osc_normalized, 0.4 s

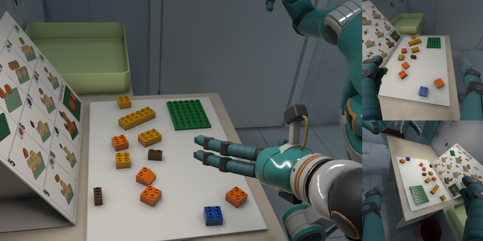R 290 -391 303, 57 73 -39, 81 -40 42, 126, tips 0 -75 146, 12 74 147, -12 74 147. L 493 114 219, 11 -91 -40, -99 -6 -14, 126, tips 0 75 145, 12 -74 147, -12 -74 147. Base. Camera 730 524 586, -25 -78 -58, -96 26 6

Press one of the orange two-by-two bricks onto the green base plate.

[0.000, 0.000, 0.000, 0.000, 0.000, 0.000, -1.00, 0.000, 0.000, 0.000, 0.000, 0.000, 0.000, 0.000, 0.000, 0.000, 0.000, 0.000, 0.000, 0.000, 0.000, 0.000, -1.00, 0.000, 0.000, 0.000, 0.000, 0.000, 0.000, 0.000, 0.000, 0.000, 0.103, -0.375, 0.002]
